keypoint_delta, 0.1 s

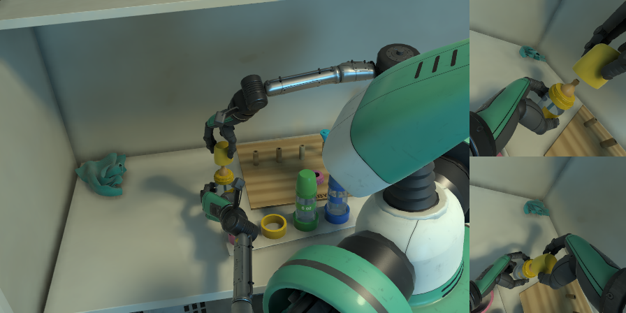R -77 679 997, 0 100 1, -76 -1 65, 38, tips 15 20 124, 24 72 125, 6 73 125, -10 42 56, -22 42 51. L -81 815 1002, 26 33 91, 96 0 -27, 44, tips 16 -15 124, 25 -72 125, 7 -75 125, -10 -43 56, -22 -42 51. Base. Camera 883, -4 57 82, 100 6 0

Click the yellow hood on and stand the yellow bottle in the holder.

R499503498489501513512501494t502520496i499490498m500490497r500499501l500500500 L499505500486502503514503495t502455485i496524492m498521492r500500500l500500500 B500500500
